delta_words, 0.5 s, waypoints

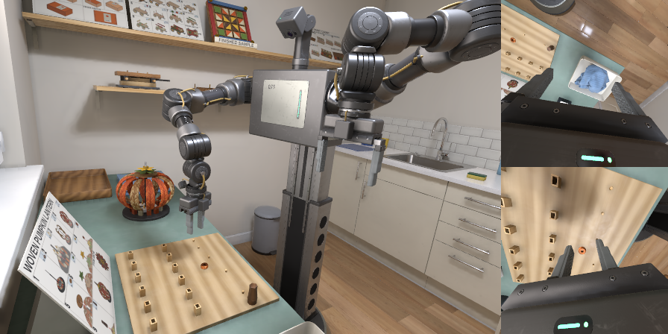R -159 467 901, 0 100 1, 52 -1 85, 42. L 217 156 597, 0 100 0, 70 0 -71, 110. Base. Camera 598, 2 25 97, 100 -7 0

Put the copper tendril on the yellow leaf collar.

R right 42 down 24 near 53 ccw 5 L right 0 B500500500
